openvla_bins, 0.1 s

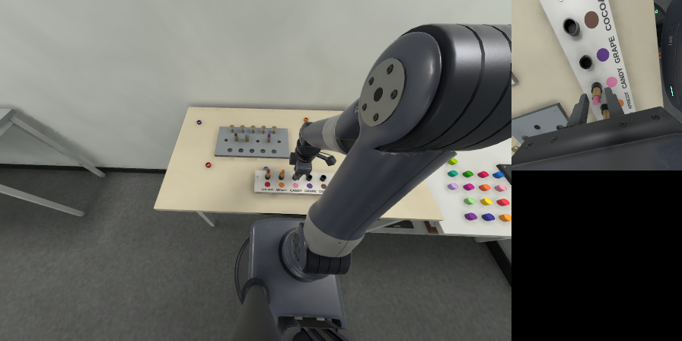R 165 9 683, 0 50 87, -10 86 -50, 32. Base. Camera 664, 0 -50 -87

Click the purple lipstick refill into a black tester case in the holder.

128 119 115 128 128 128 75 128 128 128
